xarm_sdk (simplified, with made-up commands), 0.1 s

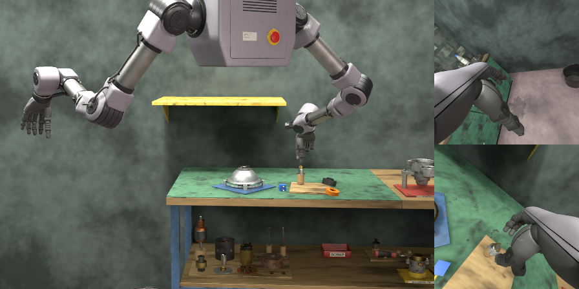R 342 -572 121, 0 0 -100, 79 -61 0, 53, tips 15 13 125, 24 81 125, 5 81 125, -11 40 66, -27 38 60. L 592 425 273, 0 0 -100, -100 0 0, 96, tips 15 12 123, 26 -105 124, 5 -106 125, -16 -106 122, -40 -102 103. Base. Camera -1390 1046 530, 81 -56 -15, -57 -82 0
right.set_servo_cartesian([341.8, -571.9, 121.0, -180.0, -0.1, 52.4])
right.set_gripper_position(471)
right.move_thumb(14.8, 12.5, 124.6)
right.move_index(23.6, 80.9, 125.4)
right.move_middle(5.0, 80.6, 125.4)
right.move_ring(-11.3, 40.0, 65.9)
right.move_little(-27.1, 37.9, 59.6)
left.set_servo_cartesian([592.4, 424.9, 273.3, 180.0, 0.0, -90.0])
left.set_gripper_position(850)
left.move_thumb(15.0, 12.0, 123.1)
left.move_index(25.9, -105.4, 124.4)
left.move_middle(5.0, -106.2, 125.3)
left.move_ring(-16.1, -106.3, 121.7)
left.move_little(-39.7, -102.0, 103.2)
base.move(0.0, 0.0, 0.0)

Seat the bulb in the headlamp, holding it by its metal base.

right.set_servo_cartesian([341.5, -572.5, 120.8, -180.0, -0.1, 52.4])
right.set_gripper_position(472)
right.move_thumb(14.9, 12.1, 124.5)
right.move_index(23.8, 81.0, 125.4)
right.move_middle(5.0, 79.9, 125.4)
right.move_ring(-11.5, 40.0, 66.0)
right.move_little(-27.4, 37.8, 59.7)
left.set_servo_cartesian([592.5, 424.8, 273.3, 180.0, 0.0, -90.0])
base.move(-0.1, 0.1, 0.0)
